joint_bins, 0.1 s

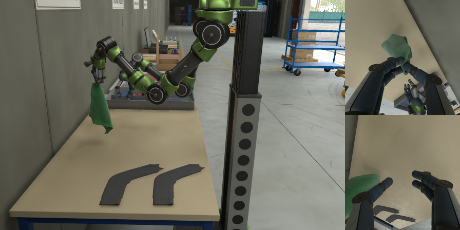R joints 19 12 110 44 -92 137, 562 -275 1042, 10 19 -98, -76 -62 -20, 40, tips 0 -29 145, 12 28 146, -12 28 147. L joints -18 36 98 24 -84 163, 661 -36 1180, 13 -21 -97, 70 -68 24, 0, tips 0 9 144, 12 -4 147, -12 -3 146. Torso joints 713. Base. Camera 251 1595 1556, 0 -95 -32, -100 -1 2

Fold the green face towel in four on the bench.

128 128 128 128 128 128 83 128 128 128 128 128 128 128 128 128 129 129 127 130 126 124 0 128 128 128 128 128 128 128 128 128 128 128 128 128
